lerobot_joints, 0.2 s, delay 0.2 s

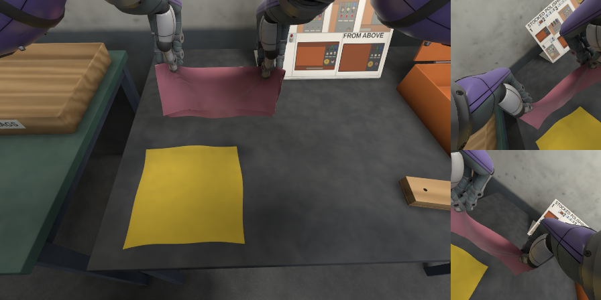R joints 122 38 -77 118 63 -91 72, 513 -70 230, 1 0 -100, 100 7 1, 0, tips 15 33 124, 20 46 124, 4 45 124, -13 47 122. L joints 113 39 -63 118 60 -97 63, 515 90 240, 1 0 -100, -99 11 -1, 0, tips 15 -35 124, 22 -48 125, 4 -47 123, -12 -47 122. Torso joints 396. Base. Head 0 54. Camera 171 0 446, 59 0 -81, 0 -100 0
{"right_j1.pos": 122.5, "right_j2.pos": 38.4, "right_j3.pos": -77.4, "right_j4.pos": 117.9, "right_j5.pos": 62.9, "right_j6.pos": -91.4, "right_j7.pos": 72.3, "right_grip.pos": 0, "right_thumb_x.pos": 14.6, "right_thumb_y.pos": 33.2, "right_thumb_z.pos": 124.0, "right_index_x.pos": 19.7, "right_index_y.pos": 46.0, "right_index_z.pos": 124.1, "right_middle_x.pos": 4.5, "right_middle_y.pos": 44.9, "right_middle_z.pos": 124.3, "right_ring_x.pos": -12.6, "right_ring_y.pos": 47.4, "right_ring_z.pos": 121.9, "left_j1.pos": 112.6, "left_j2.pos": 39.4, "left_j3.pos": -63.5, "left_j4.pos": 118.1, "left_j5.pos": 60.2, "left_j6.pos": -97.5, "left_j7.pos": 62.9, "left_grip.pos": 0, "left_thumb_x.pos": 15.4, "left_thumb_y.pos": -35.4, "left_thumb_z.pos": 123.6, "left_index_x.pos": 21.6, "left_index_y.pos": -47.9, "left_index_z.pos": 124.9, "left_middle_x.pos": 4.1, "left_middle_y.pos": -47.4, "left_middle_z.pos": 123.2, "left_ring_x.pos": -12.4, "left_ring_y.pos": -46.9, "left_ring_z.pos": 121.7, "t1.pos": 396.2, "forward.pos": 0.0, "left.pos": 0.0, "turn_left.pos": 0.0, "pan.pos": 0.0, "tilt.pos": 54.0}

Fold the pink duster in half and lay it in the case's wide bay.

{"right_j1.pos": 122.4, "right_j2.pos": 38.6, "right_j3.pos": -77.4, "right_j4.pos": 118.0, "right_j5.pos": 62.9, "right_j6.pos": -91.4, "right_j7.pos": 72.3, "right_grip.pos": 0, "right_thumb_x.pos": 16.8, "right_thumb_y.pos": 50.4, "right_thumb_z.pos": 117.9, "right_index_x.pos": 19.5, "right_index_y.pos": 38.2, "right_index_z.pos": 121.2, "right_middle_x.pos": 4.8, "right_middle_y.pos": 41.1, "right_middle_z.pos": 122.1, "right_ring_x.pos": -12.6, "right_ring_y.pos": 47.3, "right_ring_z.pos": 121.9, "left_j1.pos": 112.7, "left_j2.pos": 39.2, "left_j3.pos": -63.5, "left_j4.pos": 118.1, "left_j5.pos": 60.2, "left_j6.pos": -97.6, "left_j7.pos": 63.0, "left_grip.pos": 0, "left_thumb_x.pos": 16.6, "left_thumb_y.pos": -50.2, "left_thumb_z.pos": 118.5, "left_index_x.pos": 19.8, "left_index_y.pos": -37.2, "left_index_z.pos": 120.4, "left_middle_x.pos": 4.2, "left_middle_y.pos": -46.9, "left_middle_z.pos": 122.3, "left_ring_x.pos": -12.4, "left_ring_y.pos": -46.9, "left_ring_z.pos": 121.7, "t1.pos": 396.2, "forward.pos": -2.0, "left.pos": -46.5, "turn_left.pos": 0.1, "pan.pos": -0.1, "tilt.pos": 53.9}
